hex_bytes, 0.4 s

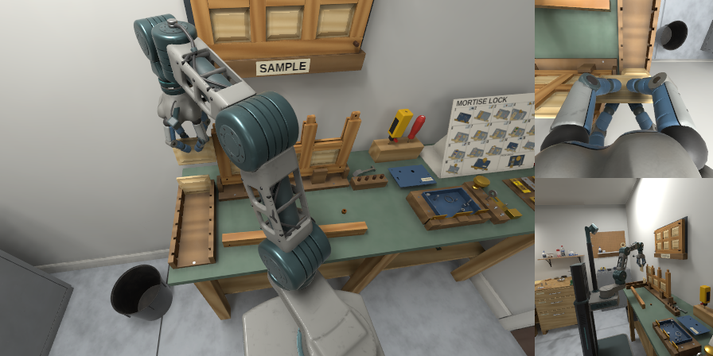R -205 418 496, -1 100 1, -80 -1 60, 22, tips 0 -19 157, 20 0 156, 0 22 157, -22 0 157. Base. Head -9 49. Camera 655, 0 75 66, 100 0 0

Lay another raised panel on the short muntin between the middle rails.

51559B52A7FE81581AF4580080080080D80080D80D7FC8068198007F3800800800800800
